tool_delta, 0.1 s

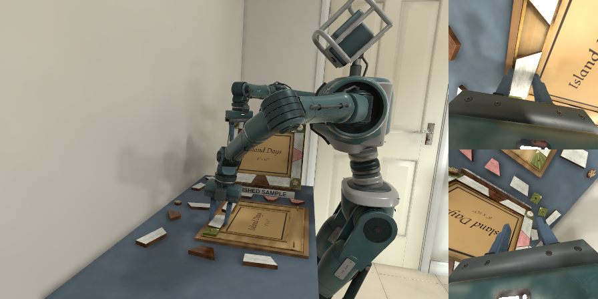R 67 192 1318, 0 100 0, -88 0 -47, 54. L -3 402 951, -12 99 3, 96 12 -26, 39. Base. Camera 430, 1 18 98, 100 -4 0

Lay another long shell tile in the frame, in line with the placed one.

L499500502492500500491 B500500500
